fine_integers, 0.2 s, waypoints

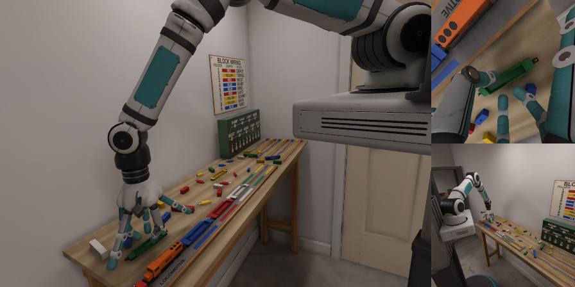R 394 489 33, 0 0 -100, 96 28 0, 31, tips 0 -23 147, 111 -36 130, 14 19 147, -14 19 146, -113 -37 129. Base. Camera -109 619 370, 78 -57 -24, -60 -79 -9
39437,48861,3340,-18813,-25137,72,3128,0,-2348,14688,11149,-3624,13047,1419,1924,14672,-1393,1897,14619,-11290,-3684,12909,0,0,0

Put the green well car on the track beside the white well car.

39468,48843,2208,-18728,-25198,53,3156,0,-2379,14659,11262,-3674,12931,1421,1908,14709,-1385,1893,14665,-11355,-3693,12858,-24,-64,-1
